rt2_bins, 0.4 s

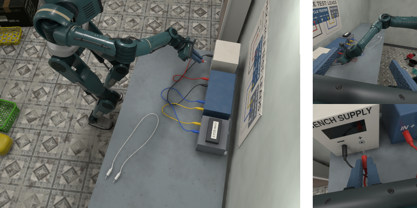R 651 -30 875, 76 0 -65, 0 -100 1, 11. L 372 218 1183, 26 -94 -22, -96 -22 -20, 110. Base. Camera 659 -950 2043, -12 47 -88, 97 23 -1

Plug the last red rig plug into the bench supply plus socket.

0 141 128 127 128 128 128 255 128 128 128 128 128 128 0 128 128 128
